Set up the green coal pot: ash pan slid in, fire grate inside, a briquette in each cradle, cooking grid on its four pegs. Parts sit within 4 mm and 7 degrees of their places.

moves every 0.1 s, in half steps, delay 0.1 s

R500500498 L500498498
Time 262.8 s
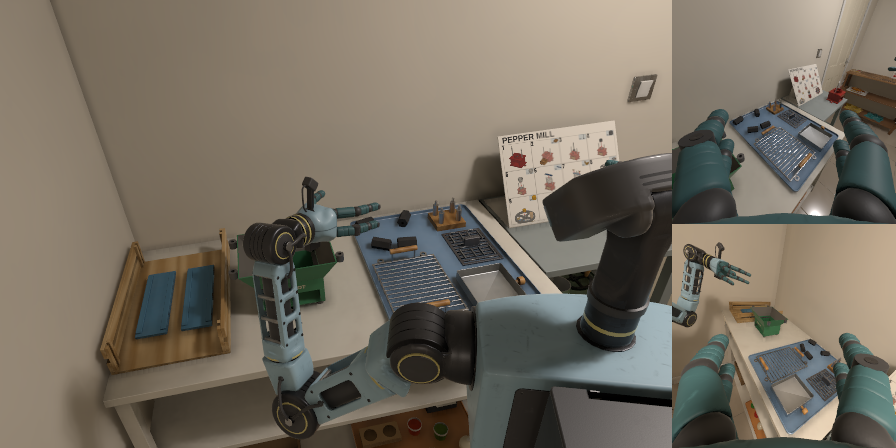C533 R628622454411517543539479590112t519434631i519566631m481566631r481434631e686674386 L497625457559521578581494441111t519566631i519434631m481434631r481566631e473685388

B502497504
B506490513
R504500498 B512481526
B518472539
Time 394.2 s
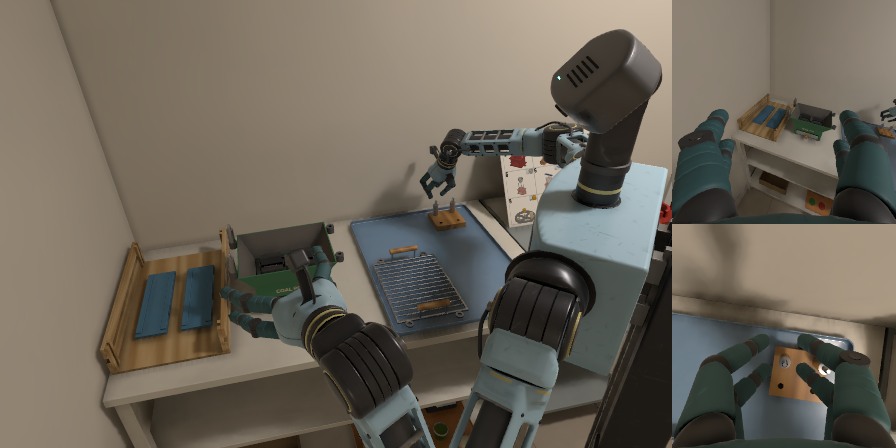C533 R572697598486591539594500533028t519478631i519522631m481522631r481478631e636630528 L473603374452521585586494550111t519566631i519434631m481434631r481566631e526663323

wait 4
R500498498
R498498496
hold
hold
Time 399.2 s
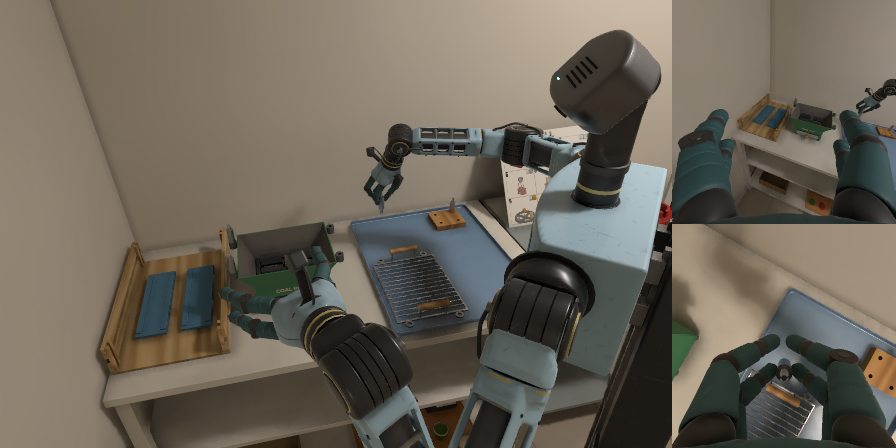C533 R517676558473592530574500567005t519489630i519510629m481515631r481485631e605628526 L473603374452521585586494550111t519566631i519434631m481434631r481566631e526663323

R392452416502476502500
R394456416502476502500
R396460419502476502500
R406474427502480502500
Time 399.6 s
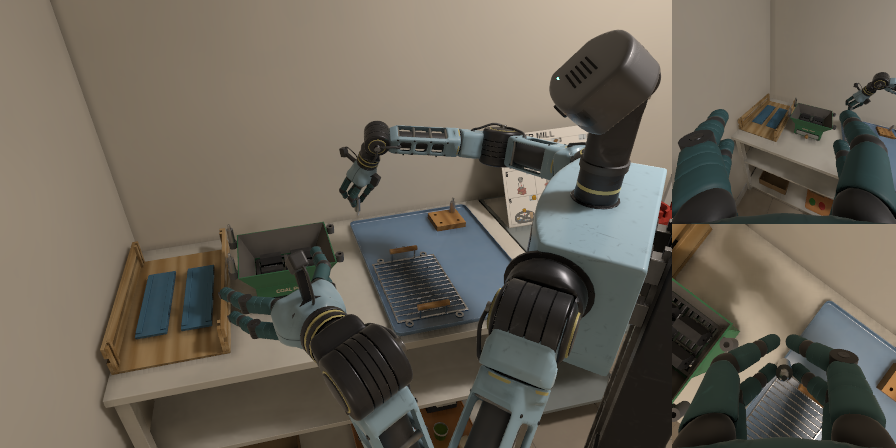C533 R498669545469591527565500576005t519489630i519510629m481515631r481485631e589625520 L473603374452521585586493550111t519566631i519434631m481434631r481566631e526663323

R423490438502484502500
R446504457502488504500
R471512474
R489512489500496502500
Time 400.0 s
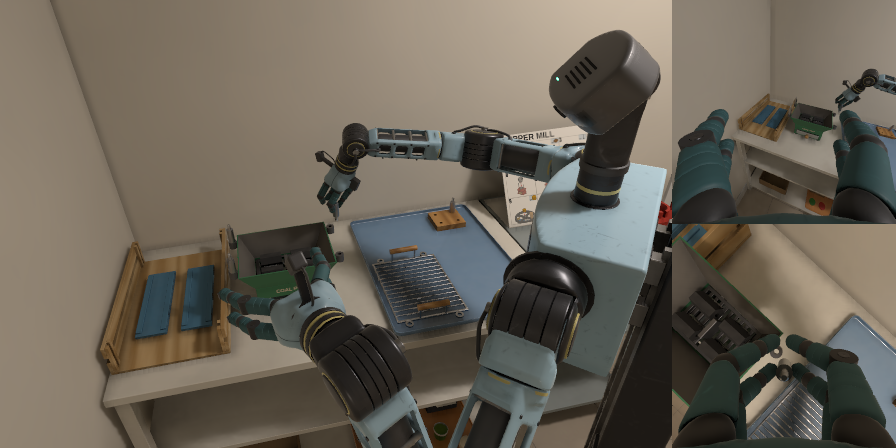C533 R485667535466591525558499582005t519489630i519510629m481515631r481485631e580624514 L472603373452521585586493550111t519566631i519434631m481434631r481566631e526663323

R498508496
hold
hold
hold
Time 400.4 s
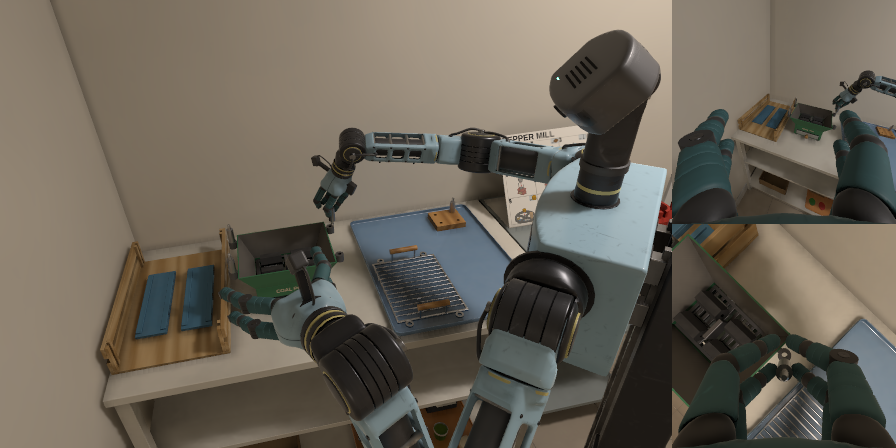C533 R484669534465591524557500582005t519489630i519510629m481515631r481485631e579625513 L473603373452521585586493550111t519566631i519434631m481434631r481566631e526663323

hold
hold
R506498502
R508498502
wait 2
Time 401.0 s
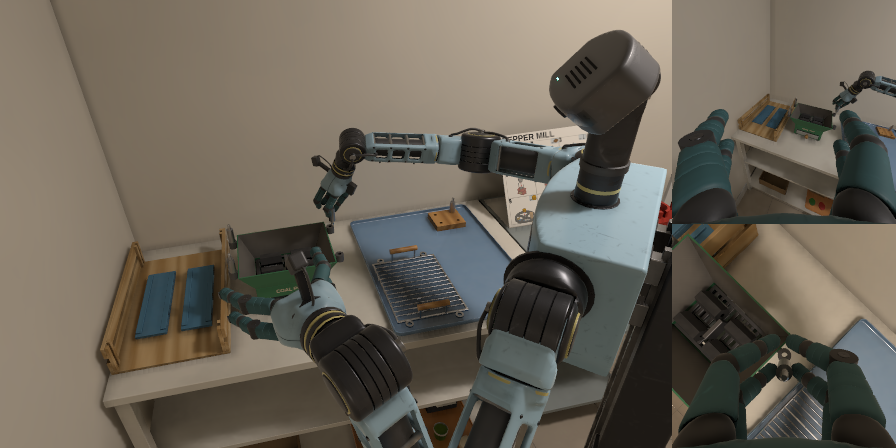C533 R484669534465591524557500582005t519489630i519510629m481515631r481485631e580625514 L473603373452521585586493550111t519566631i519434631m481434631r481566631e526663323

hold
hold
R502500502
R498500504
R496502506
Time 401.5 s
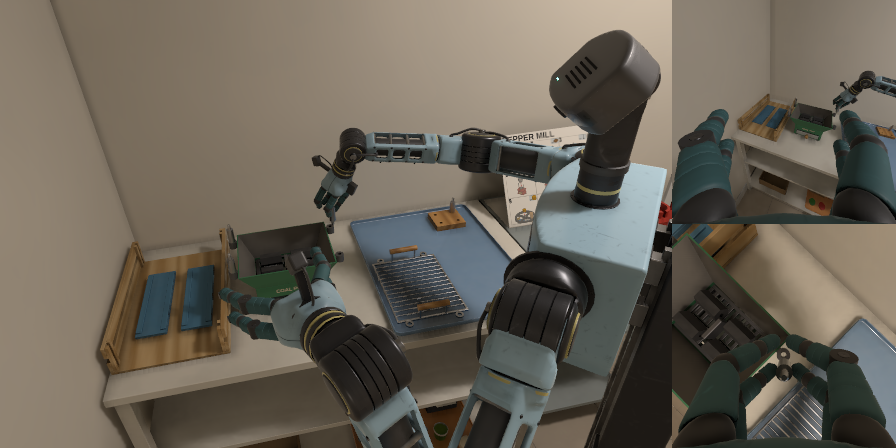C533 R484669535465591524557500582005t519489630i519510629m481515631r481485631e580625514 L473603373452521585586493550111t519566631i519434631m481434631r481566631e526663323

R494506506
R496510506
R498514504
R500518502
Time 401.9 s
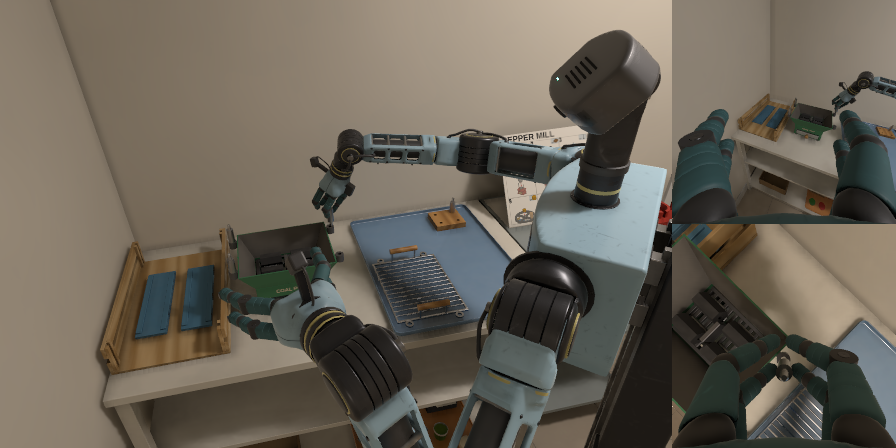C533 R483671536465591524557500582005t519489630i519510629m481515631r481485631e578625512 L473603373452521585586493550111t519566631i519434631m481434631r481566631e526663323

R502520500
R504518500
R504514500
R504510500
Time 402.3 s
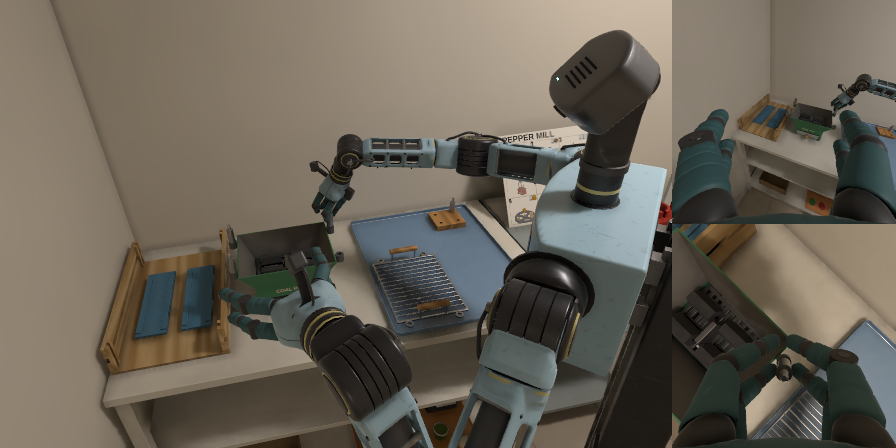C533 R482674536465591524557500582005t519489630i519510629m481515631r481485631e578627512 L473603373452521585586493550111t519566631i519434631m481434631r481566631e526663323

hold
hold
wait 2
Rt500496500i500504501m500499499r500501499
Rt500489501i500512502m500507500r500493500
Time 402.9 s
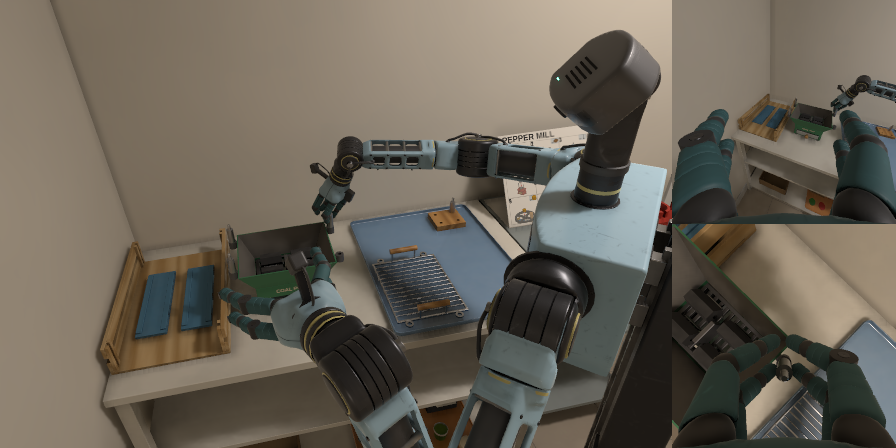C533 R482675536465591524557500582006t519488630i519510629m481515630r481485630e578627512 L473603373452521585586493550111t519566631i519434631m481434631r481566631e526663323

Rt500485501i500517502m500512501r500488501
Rt500488501i500515501m500512501r500488501
hold
Rt500497500m500504500r500496500
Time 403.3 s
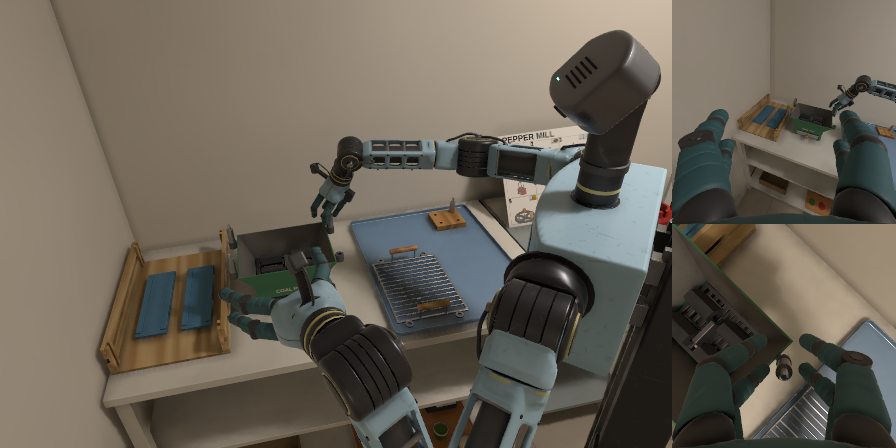C533 R482675536465591524557500582037t519473631i519526631m481527631r481473631e578627512 L473603373452521585586493550111t519566631i519434631m481434631r481566631e526663323

Rm500501500
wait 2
R504492500
R504484500
R504468500
R504454500
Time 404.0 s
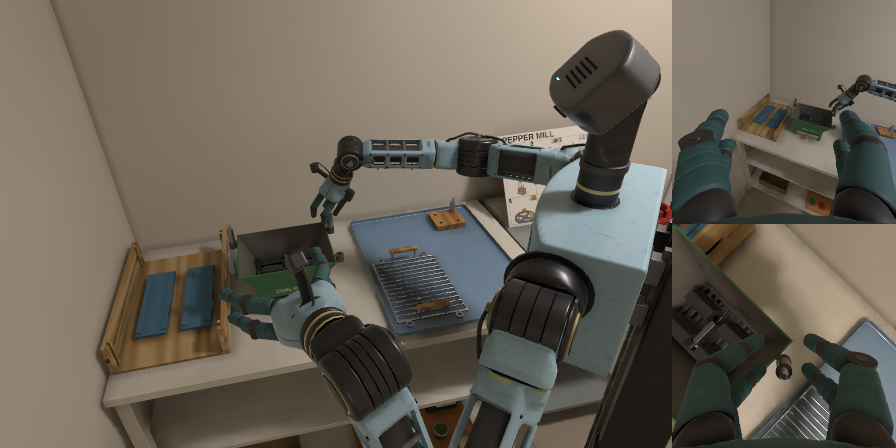C533 R483674536465591524557500582040t519472631i519528631m481528631r481472631e578626512 L473603373452521585586493550111t519566631i519434631m481434631r481566631e526663323

R508440504
R516434509500502500500t500505500i500495500m500495500r500505500
R537442522500506500500
R560456535498510502500t500505500m500495500r500505500
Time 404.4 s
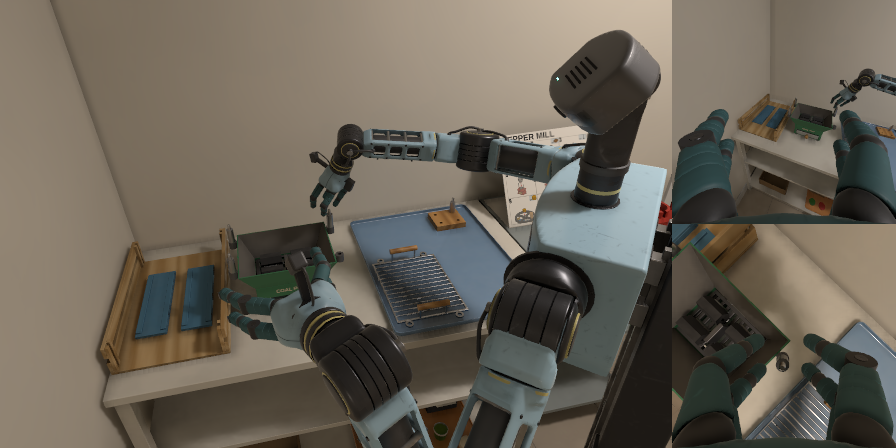C533 R484664536465591524557500582036t519474631i519526631m481526631r481474631e579622514 L473603373452521585586493550111t519566631i519434631m481434631r481566631e526663323

R587484555498514502500t500503499i500495499m500494499r500506499
R607506566498518502500t500511497i500484496m500483495r500517495
R618526574498520500500t500504499i500495499m500494498r500506498
R622536574498520500500t500498501i500503501m500504501r500497501
